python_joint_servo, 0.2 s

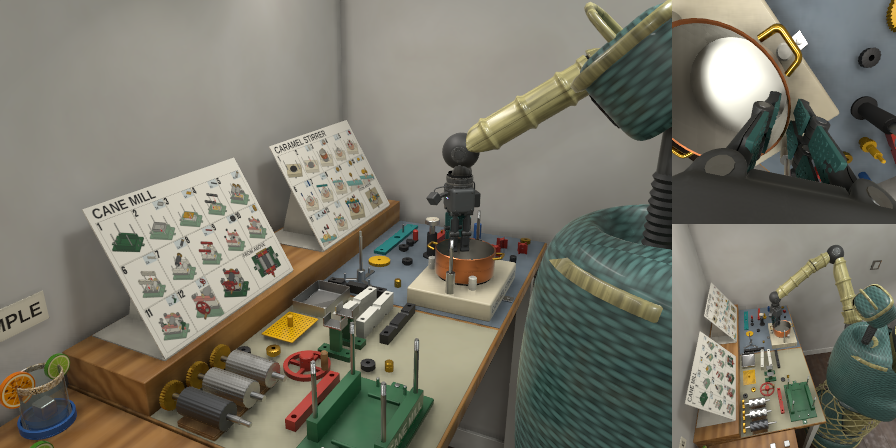R joints 151 33 23 116 -48 -56 157, 646 -248 101, -1 1 -100, 88 -47 -1, 20. Torso joints 511. Base. Camera -284 712 632, 79 -51 -34, -55 -83 -3
arm.servo_j([2.640, 0.568, 0.395, 2.024, -0.831, -0.983, 2.739])
arm.gripper.move(0.020)
torso.move(0.511)
base.move(0.000, 0.000, 0.000)

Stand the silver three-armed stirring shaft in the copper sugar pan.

arm.servo_j([2.664, 0.573, 0.406, 2.013, -0.811, -1.018, 2.727])
